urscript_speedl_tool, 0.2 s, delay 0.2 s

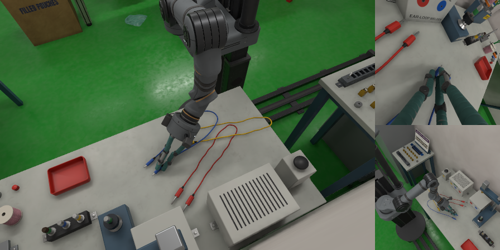R -126 795 314, -51 67 -54, -46 -74 -48, 14. Base. Camera 815, -3 86 52, 100 4 0

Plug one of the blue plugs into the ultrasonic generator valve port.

speedl(in_tool([0.025, 0.050, -0.089, 0.01, 0.30, -0.25]), a=5)
rq_move(254)
set_base([0.000, 0.000, 0.00])
